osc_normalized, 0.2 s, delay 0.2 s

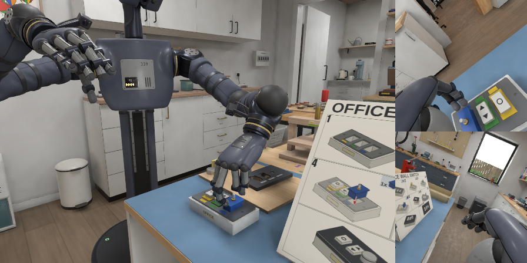R 638 -118 302, 28 43 -86, 86 28 42, 96, tips 15 -12 123, 21 106 124, 4 106 125, -13 107 122, -28 104 102. L 665 130 62, 0 0 -100, -35 94 0, 44, tips 15 -15 124, 23 -74 126, 7 -75 125, -10 -41 61, -21 -39 55. Base. Camera 1099 -92 315, -92 31 -23, 32 95 -2

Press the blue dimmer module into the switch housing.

[0.000, 0.000, 0.000, 0.000, 0.000, 0.000, -1.00, 0.000, 0.000, 0.000, 0.000, 0.000, 0.000, 0.000, 0.000, 0.000, 0.000, 0.000, 0.000, 0.000, 0.000, 0.000, -0.002, 0.003, 0.002, 0.000, 0.000, 0.000, 0.55, -0.001, -0.019, 0.008, 0.000, 0.024, 0.001, 0.001, 0.031, 0.005, 0.000, 0.000, 0.000, 0.000, 0.000, 0.000, 0.000, 0.000, 0.000]
